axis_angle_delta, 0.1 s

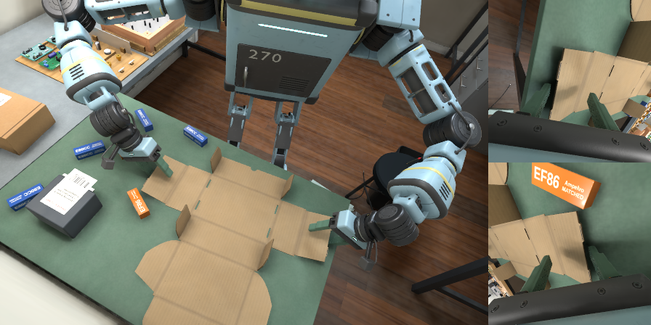R 394 -307 33, 12 51 -85, -21 -82 -53, 66. L 514 178 34, -13 -51 -85, -20 -82 53, 66. Base. Camera 839 -95 777, -58 4 -82, -10 99 12

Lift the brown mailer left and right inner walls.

right position: 0.2 0.8 0.6; rotation: -0.17 -0.68 0.71 0.1
left position: -0.2 -0.8 0.6; rotation: -0.60 -0.80 0.09 0.1
base: 0.0 0.0 0.0
